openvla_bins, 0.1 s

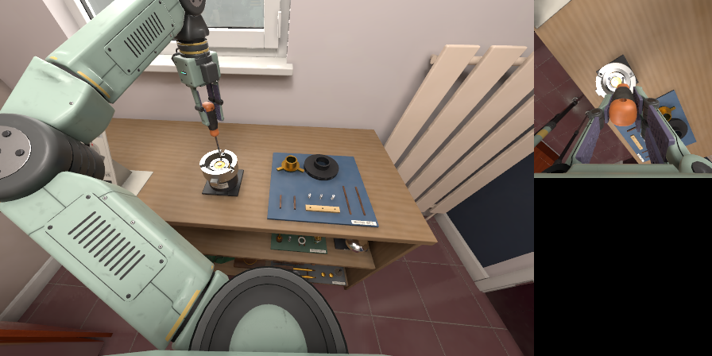R -159 -177 504, 0 67 75, 58 -61 54, 31. Base. Camera 520, 0 -67 -74

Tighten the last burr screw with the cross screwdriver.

127 128 128 128 159 162 46 128 128 128
